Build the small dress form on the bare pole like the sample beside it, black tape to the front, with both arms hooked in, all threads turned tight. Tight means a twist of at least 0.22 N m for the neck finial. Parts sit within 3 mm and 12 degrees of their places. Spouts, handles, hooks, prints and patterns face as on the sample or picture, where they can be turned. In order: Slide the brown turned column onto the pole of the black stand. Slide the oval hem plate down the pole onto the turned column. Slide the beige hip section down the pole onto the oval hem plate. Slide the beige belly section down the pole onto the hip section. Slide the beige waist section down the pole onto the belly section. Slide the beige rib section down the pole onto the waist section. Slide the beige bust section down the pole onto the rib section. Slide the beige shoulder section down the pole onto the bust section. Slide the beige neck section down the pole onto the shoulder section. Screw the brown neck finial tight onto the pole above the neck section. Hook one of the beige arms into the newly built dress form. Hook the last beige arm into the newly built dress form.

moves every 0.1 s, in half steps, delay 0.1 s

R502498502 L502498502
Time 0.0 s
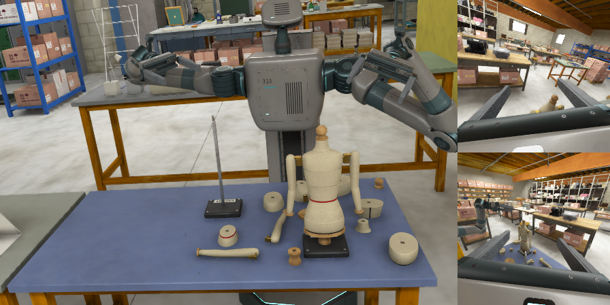C521 R457570613562516423421512440128e394587743 L590578532448521417418462542128e670635589

R504502490
R507508470
R511518435502496502500
R518528403504492506500
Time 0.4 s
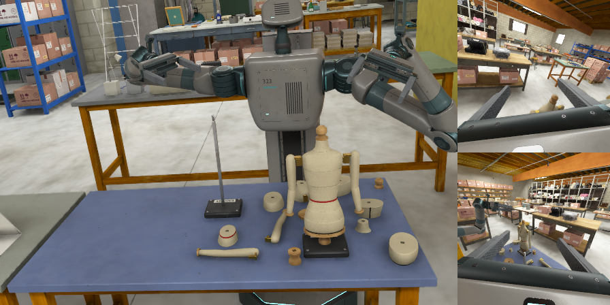C521 R458571611562516423421512440128e393587741 L590577532448521417418462542128e670635589

R523538377508486510500
R528544361511482514500
R533550352511480516500e463582255
R539554350511478520500e487576254
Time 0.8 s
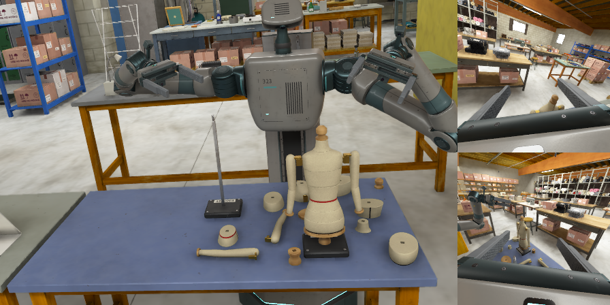C521 R461577591567523429426511434128e384592716 L590578532448521417418462542128e670635589

R549560350513476521460e509558261
R559564353513476521460
R568570359511474522460
R576576364511474522464
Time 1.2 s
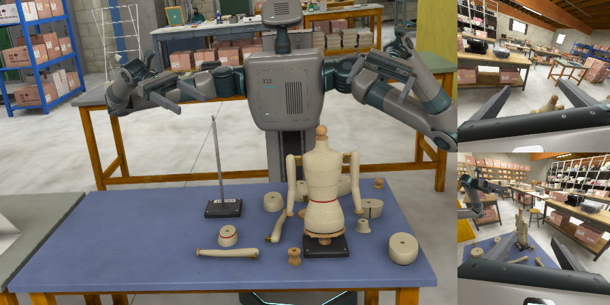C521 R468587568573535441435509425088e384603678 L590577532448521417418462542128e670634589

R582580370509474524500
R589582376509474524500
R593584382507474526500
R595586388507474526500
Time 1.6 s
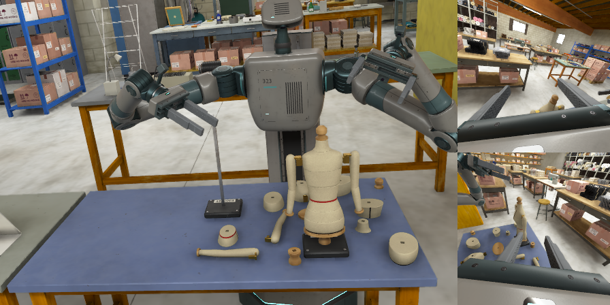C521 R481600547576546454446506416059e394607648 L590578532448521417418462542128e670634589

R595590392507474526500
R596596398505474524500
R596604404505474524500
R594614416503474524500
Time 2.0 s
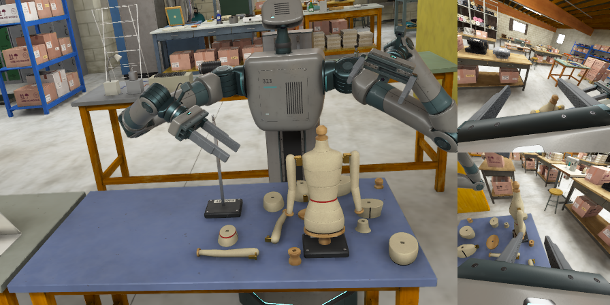C521 R496614529575558468458503409059e410608624 L590578532448521417418462542128e670634589

R591626430503476524500
R586638448501478522500
R579646466501482516500
R571652485
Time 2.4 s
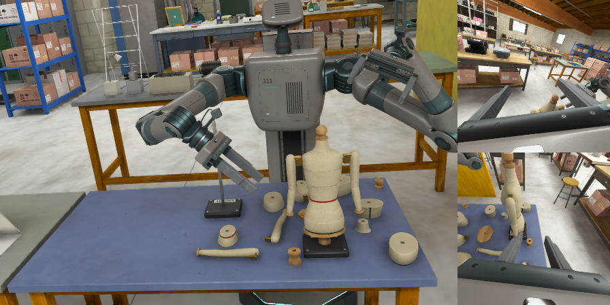C521 R511634518571567479471501404059e428611608 L590578532448521417418462542128e670634589

R564648495498496506500
R556638501
R550620504498500502500
R540600502
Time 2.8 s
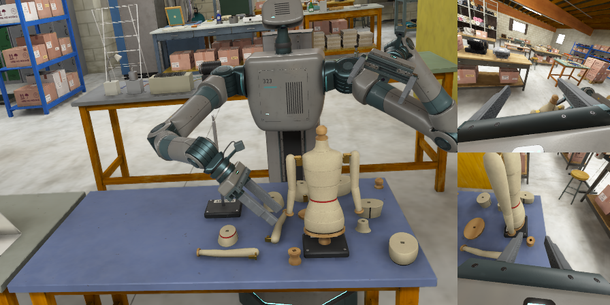C521 R521657516569570482474500403059e437621605 L590578532448521417418462542128e670634589

R532580501
R520558499
R512536499
R506518502
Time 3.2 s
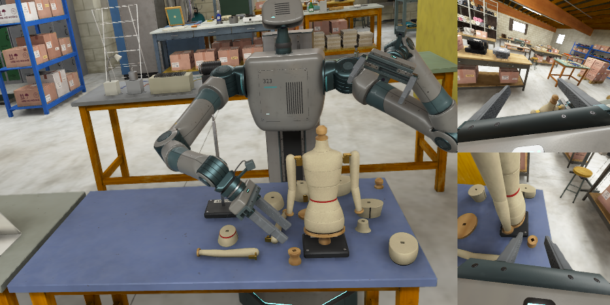C521 R526670516569570482474500403059e441629605 L590578532448521417418462542128e670634589

hold
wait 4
R498496504
hold
hold
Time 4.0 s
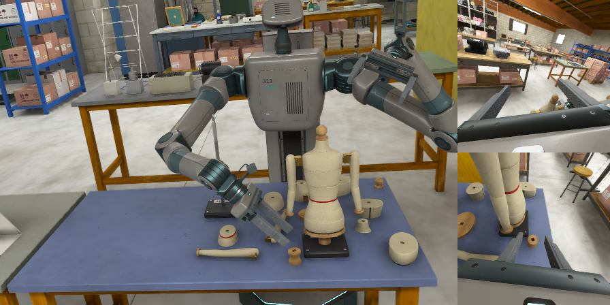C521 R527672516569570481474500403059e442630605 L590578532448521417418462542128e670634589

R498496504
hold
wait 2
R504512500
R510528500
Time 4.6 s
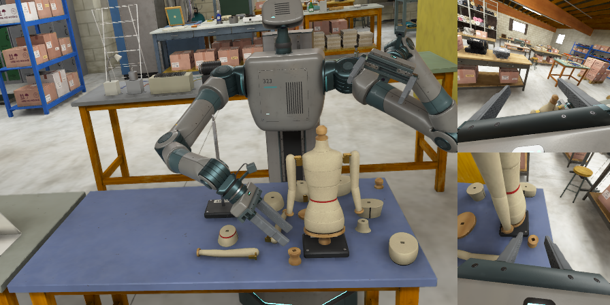C521 R527672516569570481474500403059e441630605 L590578532448521417418462542128e670634589

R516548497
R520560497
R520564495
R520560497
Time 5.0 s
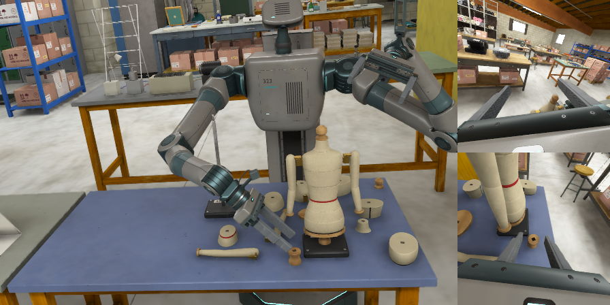C521 R529678515569570482474500403059e444633605 L590578532448521417418462542128e670634589

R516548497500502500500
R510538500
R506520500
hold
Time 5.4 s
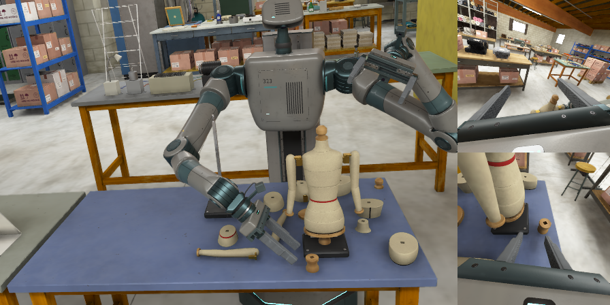C521 R532687515569570481474500404059e448637604 L590578532448521417418462542128e670634589

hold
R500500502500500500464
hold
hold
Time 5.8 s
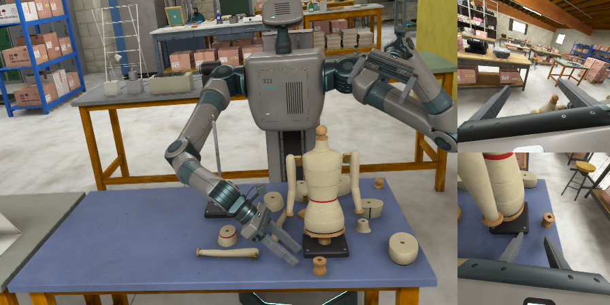C521 R532688514569570481474500404041e449638604 L590578532448521417418462542128e670634589

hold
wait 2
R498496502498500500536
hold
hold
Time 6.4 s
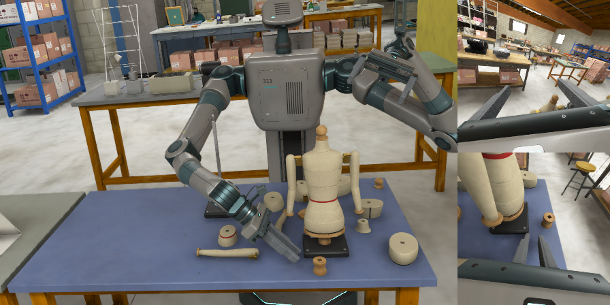C521 R532688514569570481474500404034e449638604 L590578532448521417418462542128e670634589

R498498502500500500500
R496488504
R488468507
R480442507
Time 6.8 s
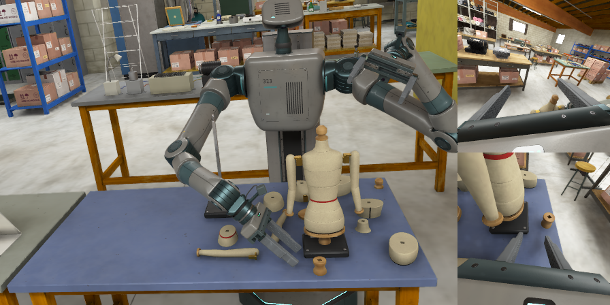C521 R532688514569570481474500404059e449638604 L590578532448521417418462542128e670634589

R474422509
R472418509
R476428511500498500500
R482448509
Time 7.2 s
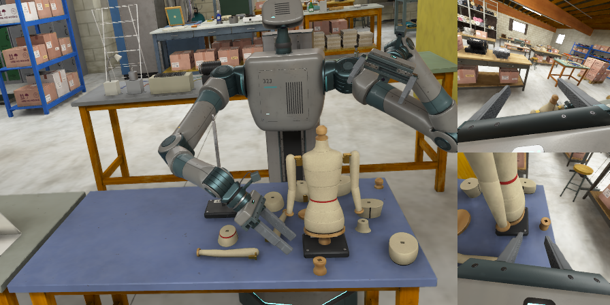C521 R528677515569570481473500404059e444633605 L590578532448521417418462542128e670634589

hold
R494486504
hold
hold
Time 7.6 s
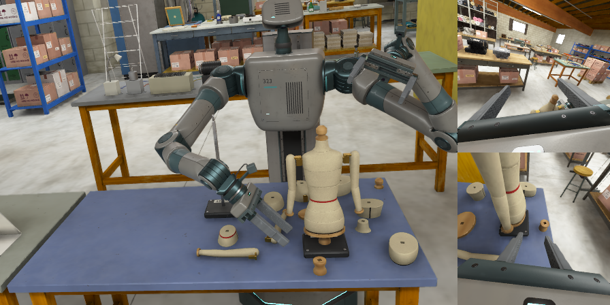C521 R527672516569570481474500403059e442630605 L590578532448521417418462542128e670634589

hold
R485484517 L483504487500502498500
R469470531500502500500 L469512467502506496500
R444450555500506500500 L441526439506520490500
R425436571500508500500 L420538418509534482500
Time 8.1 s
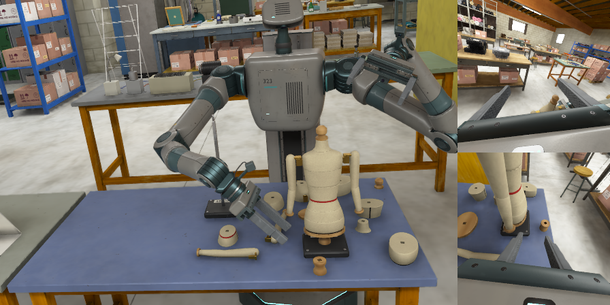C521 R525670518569570481474500403059e439629606 L589578530447521418418462543128e669635588

R414424584500512500500e387466569 L408552402513550473500
R408418590500516500500 L405564392513562467500
R406416592502518502500 L411576390512570463500
R406418592502520502500 L421584389508572462460e415460436
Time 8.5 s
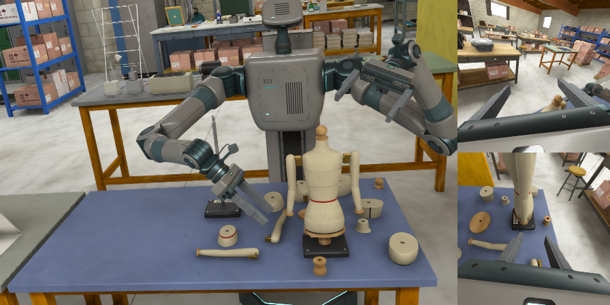C521 R513660529567570476468499405059e422625616 L576586515434534433425469559128e662634582

R408420590502520502500 L437590397504570462460e409454436
R412424588502520500500 L454596406500568464460e405450438
R416426584502518500500 L468604417498566464467
R418426582502516500500 L481610427496564466500
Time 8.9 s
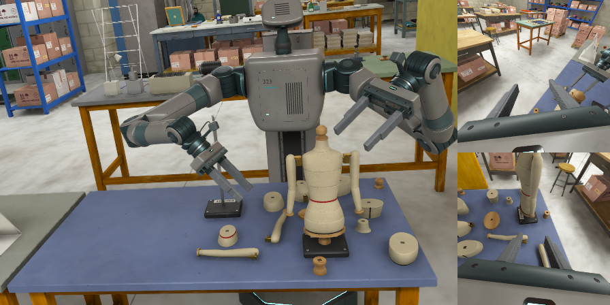C521 R498648543564571469457499410059e406618631 L565600498423551463447480582083e649627572

R417426580502516502500 L487618441492564466500
R414424584502518502500 L486632457490568466500
R410422588502520502500 L481644479486570465500
R406418592502520502500 L474652507484574465500
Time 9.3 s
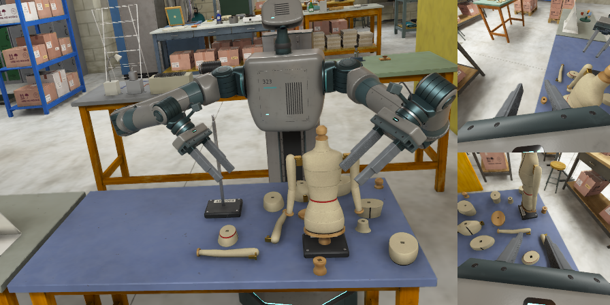C521 R485636555560571464449500414059e396611645 L562619487425565490477489597059e635617565

R406418594502520502500 L469652533482570467500
R406416592502520502500 L462652554485560473500
R406416592502520502500 L459648564487544479500e464572510
R406416592502520502500 L457638566
